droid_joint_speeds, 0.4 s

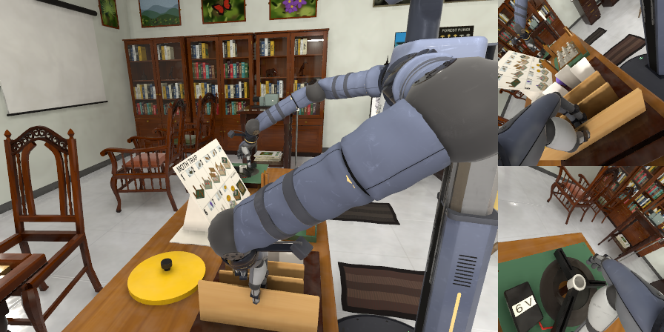R joints 84 32 -123 51 -114 51 -89, 699 -403 82, 0 1 -100, 64 -77 -1, 96, tips 15 -32 111, 21 125 111, 4 125 113, -12 126 109, -30 121 88. L joints 46 91 -83 98 132 -51 -101, 336 431 84, 0 0 -100, -17 98 0, 1, tips 15 -37 124, 24 -53 126, 6 -54 125, -9 -40 60, -21 -39 54. Torso joints 740. Base. Camera 167 881 501, 35 -89 -30, -93 -36 -2

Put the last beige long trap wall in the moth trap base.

[0.00, 0.00, 0.00, 0.00, 0.00, 0.00, 0.00, 0.00, 0.000, 0.000, 0.000, 0.000, 0.000, 0.000, 0.000, 0.000, 0.000, 0.000, 0.000, 0.000, 0.000, 0.000, 0.000, 0.26, 0.24, 0.14, 0.34, -0.15, -0.17, 0.49, 1.00, 0.000, 0.000, 0.000, 0.000, 0.000, 0.000, 0.000, 0.000, 0.000, -0.001, -0.003, -0.006, -0.001, -0.002, -0.003, 0.000, 0.000, 0.000, 0.000]
